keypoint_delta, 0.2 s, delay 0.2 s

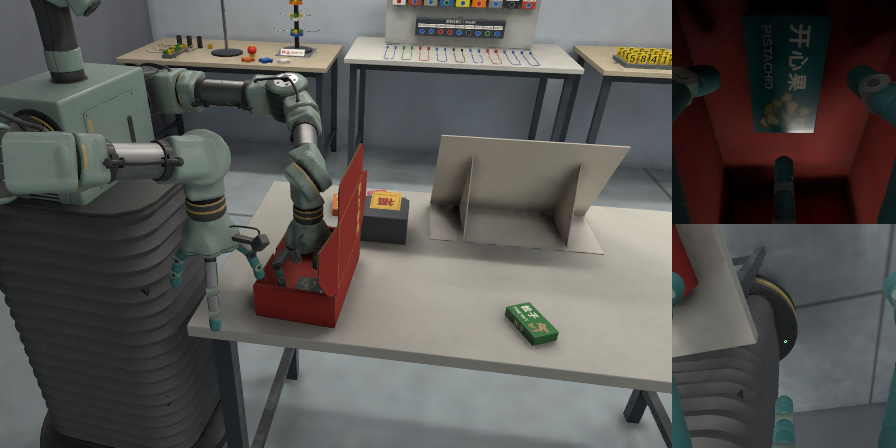R -194 532 687, 0 100 0, -77 0 -64, 142, tips 0 -82 146, 71 41 147, -71 41 147. L -50 646 877, 0 100 0, -96 0 -29, 100, tips 0 58 147, 50 -29 146, -50 -29 147. Base. Camera 1469, 1 50 86, 100 -1 0

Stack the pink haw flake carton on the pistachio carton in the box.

R500500500500500500500500500t500500500i500500500m500500500 L499425521496499496503499504t500500500i499501500m500500500 B500500500
